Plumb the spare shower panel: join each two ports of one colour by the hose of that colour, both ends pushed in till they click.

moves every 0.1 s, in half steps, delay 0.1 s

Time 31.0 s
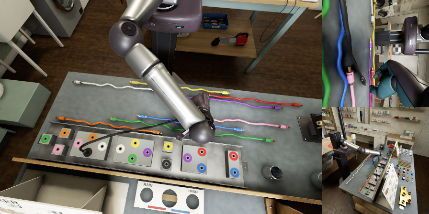C566 R551650317563572529458500591011t515528624i515566625m507543575r490540566l478539560e476579337

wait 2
R503520503507502504500
R506542501513506505500
R506556501
R504550501
R502532502
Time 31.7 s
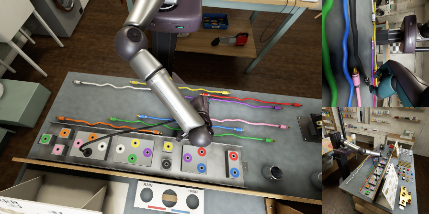C566 R551656317562572532460494591011t515528624i515566625m507543575r490540566l478539560e480584337

hold
R498504502500500500500
hold
Rt502506500i501495500
R499500504t502506500
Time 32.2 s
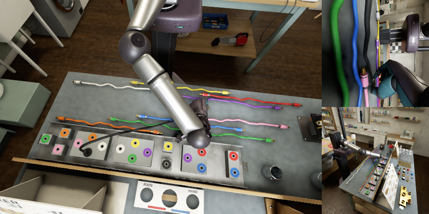C566 R551660317562572532460494591011t513528624i515566625m507543575r490540566l478539560e481586337

Ri500495500
Rt502506500i500495500
Rt502503500i500495500
Rt502507498i501493498m500500499r500500499l501500499
Rt504518493i503483492m500500497r500500497l501500497
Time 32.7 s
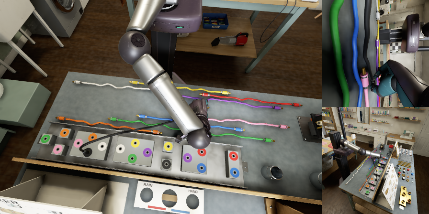C566 R551660317562572532460494591004t513532625i515560626m507543575r490540566l478539560e481586337

Rt505529487i505473486
Rt505524491i504480491m500500497r500500497
Rt504514495i502488496m500500497r500500497l501500497
Rt504516495i501486495m500500497
Rt504520493i501482493m500500497r500500497
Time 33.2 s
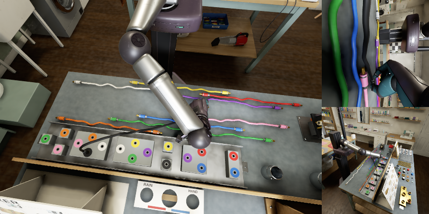C566 R552660317562572532460493591002t513534624i518558625m507544571r490540563l479539557e481586337

Rt504523491i503479491m500500497r500500497l500500498
Rt504515495i502486495m500500497l500500498
Rm500500497r500501497l500500498
Rt504514496i502488496m500500497l500501498
Rm500500497
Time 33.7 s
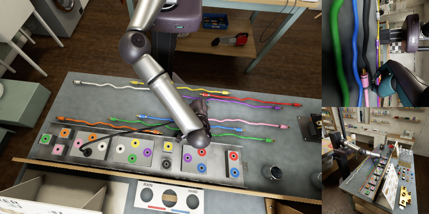C566 R551660317562572532460493591002t513534624i516559625m507544566r490540559l479539553e481586337

Rm500501498r500501499
R498486502500500502500t504518493i503483493l500501499
R496464501497498505500t504522492i503479491m500501499r500501499
R487438495489494514500t503521493i502481492r499501499l500501499
R471424485481488522500t503515495i502486495
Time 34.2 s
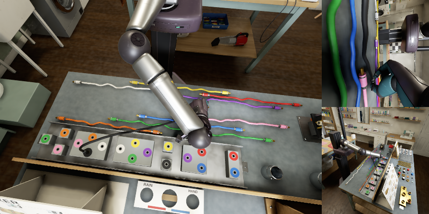C566 R551658317561573532460493591002t514534624i517559625m507545563r490542557l478541551e481585337

R454430475474484531500r499501499l500501500
R442446468472480535500
R436462465471480538500
R436472465472480541500
R438478465472482541500
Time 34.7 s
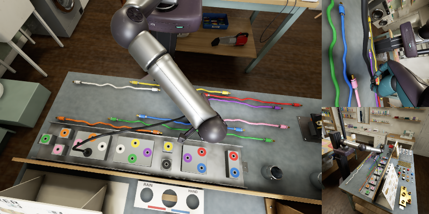C566 R541646311540589523450500587003t514534624i517559625m507545563r489543556l478542551e481568336

R442480468472482541500t503517494i502484493
R442482468472482541500t503515495i502485495
R443482471473482539500
R445484471471482538500
R445484471469482538500
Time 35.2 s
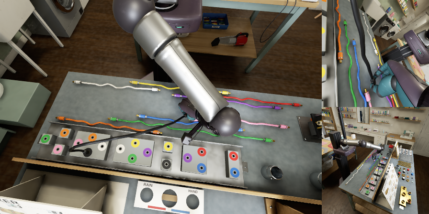C566 R527643303509599507439500579003t514534624i517559626m507545563r489543556l478542551e486556337

R448484468467480538500
R451486462467480536500
R457490455465482535500
R463492446464482533500
R473496440462482532500
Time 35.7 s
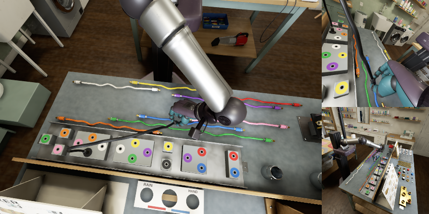C566 R515640294483597482428500569003t514534624i517559626m507545563r489543556l478542551e490548338

R480496434462482530500t503517494i501484493
R486500425462480530500t504520492i502480491
R488500419460480530500t504524490i503477489
R488504411463482526500t504527489i504475488
R487504403468486521500t505530487i505472486
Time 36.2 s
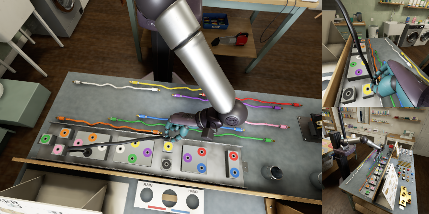C566 R511639277466581453419500559002t514534624i516559625m507545563r489543556l478542551e500549337

R489506407478490515500t505533484i505469483
R490510426
R492512453
R493508478
R495502495498500500500t506529487i505472486
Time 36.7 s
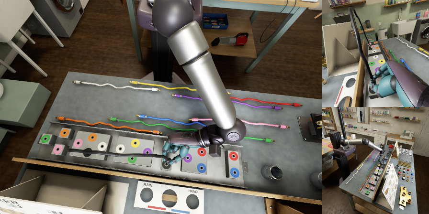C566 R509641259462569439415499553002t514535624i517559625m507545563r489543556l478542551e508559335

R498500502t504521492i503479491m500500499r500501499
Rt504514496i502486495l500500499
Rt503514495
Rt503515495l501500500
Rm500500501
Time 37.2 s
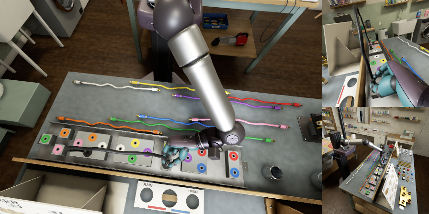C566 R508641257462569439415500553003t515534624i517559625m507545562r490543555l477542550e508560335

hold
hold
R496504501
R494512501
R494516501
R498514502
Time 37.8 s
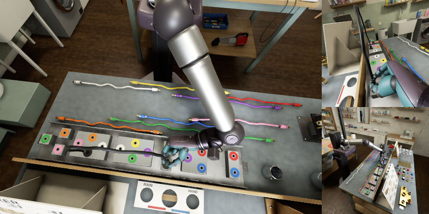C566 R508642257462569439415500553003t515534624i517559625m507545563r490543555l478542550e508560334

R500510502
R499508504
R497508503t501515495r500500501
R497506503
hold
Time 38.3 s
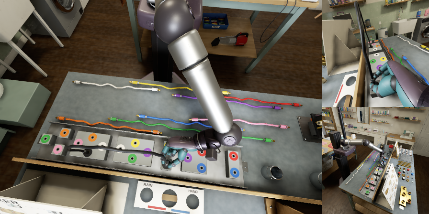C566 R508645257462569439415500553003t515534624i517559625m507545563r490543555l478542550e509562334

Rt501519494i502482493
Rt501522492i503479491
Rt502525490i504476489
Rt502529488i505473487
R500504502t503533484i506469483
